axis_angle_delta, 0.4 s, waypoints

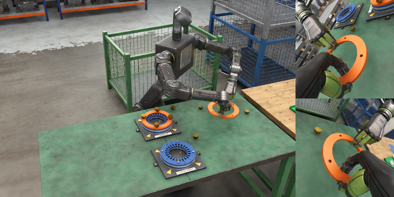R 470 -199 116, -1 2 -100, -18 98 2, 22, tips 16 28 123, 23 64 125, 6 66 125, -10 42 56, -22 42 51. L 439 -32 117, 0 -2 -100, -18 98 -2, 23, tips 15 -28 123, 23 -66 126, 6 -64 125, -10 -42 56, -22 -42 51. Base. Camera 977 -1740 1217, -48 70 -53, 83 56 -1

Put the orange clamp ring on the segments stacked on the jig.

right position: 0.1 0.2 0.4; rotation: -0.71 -0.41 -0.58 0.4; gripper: 0.8; thumb: 0.2 2.2 -0.7; index: -0.2 -1.4 -0.5; middle: 0.0 -1.4 -0.6; ring: 0.0 0.0 0.0; little: 0.1 -0.1 0.0
left position: 0.0 0.5 0.3; rotation: -0.67 -0.74 -0.09 0.1; gripper: 0.8; thumb: 0.2 -2.3 -0.8; index: -0.2 1.8 -0.6; middle: -0.1 1.4 -0.6; ring: 0.0 0.1 0.1; little: 0.0 0.0 0.0
base: -0.2 -1.7 -1.6
